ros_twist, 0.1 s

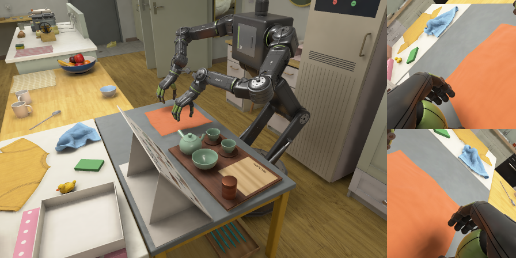R 497 -141 824, -1 -1 -100, 98 20 -1, 53, tips 15 13 124, 21 81 125, 4 81 125, -13 82 121, -27 83 109. L 496 85 827, 0 1 -100, -99 14 0, 53, tips 15 -13 124, 21 -81 125, 4 -81 125, -12 -82 122, -28 -84 109. Base. Camera 894 1147 1444, -33 -79 -52, -91 41 -3

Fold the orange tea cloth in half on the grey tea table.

right_twist: {linear: {x: 0.000, y: 0.003, z: -0.030}, angular: {x: 0.00, y: 0.00, z: 0.00}}
right_gripper: {position: 0.053}
right_thumb: {thumb_x: 0.000, thumb_y: 0.000, thumb_z: 0.000}
right_index: {index_x: 0.000, index_y: 0.000, index_z: 0.000}
right_middle: {middle_x: 0.000, middle_y: 0.000, middle_z: 0.000}
right_ring: {ring_x: 0.000, ring_y: 0.000, ring_z: 0.000}
right_little: {little_x: 0.000, little_y: 0.000, little_z: 0.000}
left_twist: {linear: {x: -0.004, y: -0.005, z: -0.041}, angular: {x: 0.00, y: 0.00, z: 0.00}}
left_gripper: {position: 0.053}
left_thumb: {thumb_x: 0.000, thumb_y: 0.000, thumb_z: 0.000}
left_index: {index_x: 0.000, index_y: 0.000, index_z: 0.000}
left_middle: {middle_x: 0.000, middle_y: 0.000, middle_z: 0.000}
left_ring: {ring_x: 0.000, ring_y: 0.000, ring_z: 0.000}
left_little: {little_x: 0.000, little_y: 0.000, little_z: 0.000}
cmd_vel: {linear: {x: 0.000, y: 0.000}, angular: {z: 0.00}}
